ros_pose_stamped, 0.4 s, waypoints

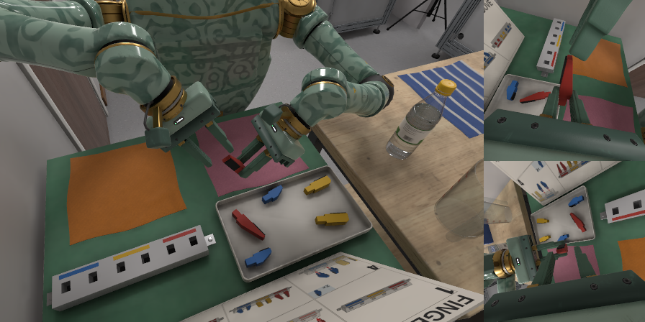R 524 -42 210, 17 52 -84, 14 -85 -50, 38. L 516 12 142, 12 -70 -71, -99 -16 -1, 21. Base. Camera 835 -77 595, -59 16 -80, 21 98 4
right_pose: {position: {x: 0.5240, y: -0.0416, z: 0.2096}, orientation: {x: -0.957, y: -0.046, z: -0.104, w: 0.266}}
right_gripper: {position: 0.0380}
left_pose: {position: {x: 0.5162, y: 0.0122, z: 0.1415}, orientation: {x: 0.703, y: -0.599, z: 0.294, w: 0.246}}
left_gripper: {position: 0.0208}
base: {forward: 0.0000, left: 0.0000, turn_left: 0.000}

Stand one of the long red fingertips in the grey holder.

right_pose: {position: {x: 0.5183, y: -0.0114, z: 0.1702}, orientation: {x: -0.959, y: -0.048, z: -0.098, w: 0.262}}
left_pose: {position: {x: 0.5162, y: 0.0127, z: 0.1415}, orientation: {x: 0.703, y: -0.599, z: 0.294, w: 0.247}}
left_gripper: {position: 0.0003}
base: {forward: 0.0001, left: -0.0001, turn_left: 0.000}
